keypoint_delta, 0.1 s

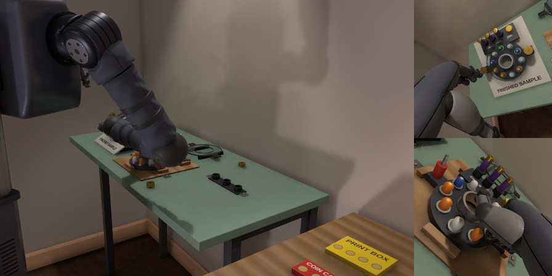R -215 504 1322, 11 98 13, 65 -17 74, 0, tips 55 91 68, 20 42 64, 6 40 64, -10 38 58, -24 37 54. L -518 252 1527, 0 100 0, -66 1 -75, 96, tips 15 12 123, 21 -106 124, 4 -106 125, -13 -107 122, -28 -104 102. Base. Camera 526, 0 29 96, 100 -1 0

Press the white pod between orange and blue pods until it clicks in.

R500520496500500499500500500t500500500i500499500m499499500l500500500 L500500500 B500500500
